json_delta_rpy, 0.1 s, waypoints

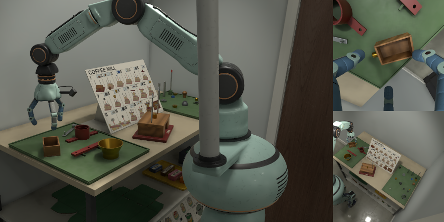R 552 231 121, 0 0 -100, -14 99 0, 88, tips 0 -52 147, 45 26 146, -45 26 147. Base. Camera -417 937 563, 52 -80 -32, -83 -56 6

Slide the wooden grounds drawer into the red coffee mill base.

{"arm": {"position": {"x": 1.3, "y": -1.9, "z": -0.4}, "rotation": {"roll": 0.0, "pitch": 0.0, "yaw": 5.1}, "thumb": {"thumb_x": 0.0, "thumb_y": 0.6, "thumb_z": 0.0}, "index": {"index_x": 0.2, "index_y": -0.1, "index_z": 0.0}, "middle": {"middle_x": -0.6, "middle_y": -0.1, "middle_z": 0.1}}, "base": {"forward": -0.5, "left": -0.1, "turn_left": 0.0}}
